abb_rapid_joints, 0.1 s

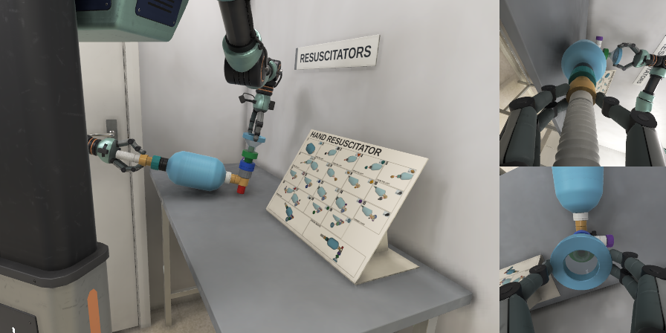R joints 47 -7 50 5 -101 -19, 619 -133 220, -8 15 -98, 91 42 -1, 73, tips 0 -48 144, 12 43 146, -12 43 147. L joints 6 23 53 106 -84 70, 447 231 127, 26 -94 -21, 17 -17 97, 32, tips 0 24 144, 12 -25 146, -12 -24 146. Torso joints 937. Base. Camera -443 -467 396, 92 30 -25, 32 -95 4
T_ROB_R: MoveAbsJ [47.0,-7.1,50.0,4.5,-101.1,-18.6], vmax, fine, tool0;
T_ROB_R: g_MoveTo 73.4;
T_ROB_R: Set_thumb [0.0,-47.9,144.2];
T_ROB_R: Set_index [11.5,42.6,146.2];
T_ROB_R: Set_middle [-11.5,42.6,146.5];
T_ROB_L: MoveAbsJ [6.2,23.5,52.9,105.6,-84.5,69.6], vmax, fine, tool0;
T_ROB_L: g_MoveTo 31.5;
T_ROB_L: Set_thumb [0.0,24.2,144.4];
T_ROB_L: Set_index [11.5,-24.9,145.7];
T_ROB_L: Set_middle [-11.5,-24.0,145.6];
Set_torso [937.0];
Set_base [0.0,0.0,0.0];

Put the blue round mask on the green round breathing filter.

T_ROB_R: MoveAbsJ [46.4,-7.2,47.6,4.6,-98.5,-18.7], vmax, fine, tool0;
T_ROB_R: g_MoveTo 59.0;
T_ROB_R: Set_thumb [0.0,-0.6,131.0];
T_ROB_R: Set_index [11.5,2.9,136.3];
T_ROB_R: Set_middle [-11.5,2.9,136.4];
T_ROB_L: MoveAbsJ [6.7,23.5,52.5,105.5,-84.7,69.6], vmax, fine, tool0;
T_ROB_L: g_MoveTo 16.9;
T_ROB_L: Set_thumb [0.0,-14.5,123.5];
T_ROB_L: Set_index [11.5,9.2,129.7];
T_ROB_L: Set_middle [-11.5,6.2,132.9];
Set_torso [936.1];
Set_base [0.1,0.2,0.0];
